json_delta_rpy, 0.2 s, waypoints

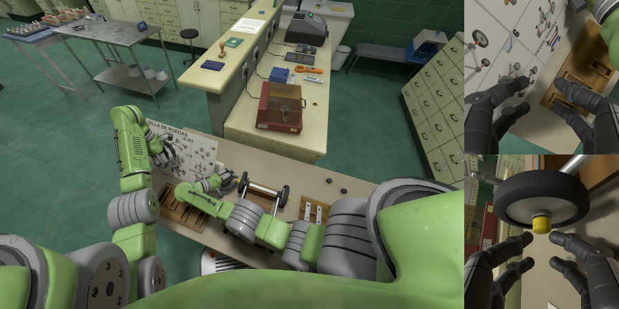R 441 -63 61, 33 -85 -40, -44 24 -87, 18, tips 18 -17 147, 18 17 147, -18 17 147, -18 -17 147. L 515 223 183, -10 -25 -96, -99 0 11, 29, tips 18 22 146, 18 -23 147, -18 -22 146, -18 23 147. Base. Head -8 56. Camera 104 -8 790, 55 -8 -83, -14 -99 0

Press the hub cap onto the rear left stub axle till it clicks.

{"right": {"position": {"x": 2.4, "y": 4.3, "z": -0.7}, "rotation": {"roll": 0.1, "pitch": 0.0, "yaw": 0.0}, "grip": 0.07, "thumb": {"thumb_x": 0.0, "thumb_y": 5.9, "thumb_z": -0.1}, "index": {"index_x": 0.0, "index_y": -4.9, "index_z": 0.0}, "middle": {"middle_x": 0.0, "middle_y": -4.9, "middle_z": 0.0}, "ring": {"ring_x": 0.0, "ring_y": 5.0, "ring_z": -0.1}}, "left": {"thumb": {"thumb_x": 0.0, "thumb_y": -0.1, "thumb_z": 0.0}, "index": {"index_x": 0.0, "index_y": 0.1, "index_z": 0.1}, "middle": {"middle_x": 0.0, "middle_y": 0.1, "middle_z": 0.1}, "ring": {"ring_x": 0.0, "ring_y": 0.2, "ring_z": 0.6}}, "base": {"forward": 0.1, "left": 0.2, "turn_left": 0.0}, "head": {"pan": 0.1, "tilt": 0.0}}
